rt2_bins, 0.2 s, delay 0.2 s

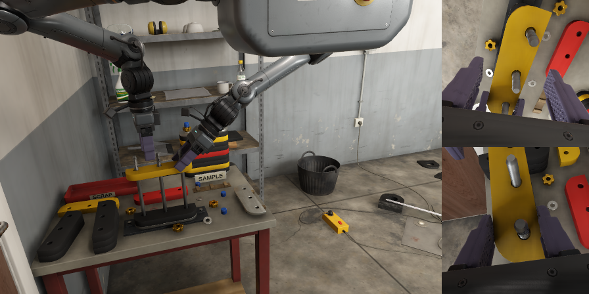R 295 249 203, -1 74 -67, 100 1 0, 53. L 293 335 254, 0 0 -100, 99 12 0, 76. Base. Camera -571 305 573, 91 -20 -36, -24 -97 -5

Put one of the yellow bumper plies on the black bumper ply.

0 128 128 107 128 128 128 141 125 168 111 128 128 174 49 128 128 128
